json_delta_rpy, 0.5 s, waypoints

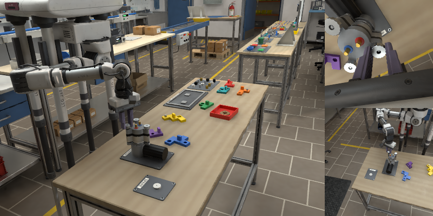R 556 -131 149, -1 -1 -100, -17 -99 1, 23. Base. Camera 1315 -788 628, -60 70 -39, 76 64 -4

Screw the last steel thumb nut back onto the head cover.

{"arm": {"position": {"x": 0.8, "y": 0.8, "z": 0.0}, "rotation": {"roll": -0.2, "pitch": -0.7, "yaw": -56.9}, "grip": 0.18}, "base": {"forward": 0.0, "left": -0.1, "turn_left": 0.0}}
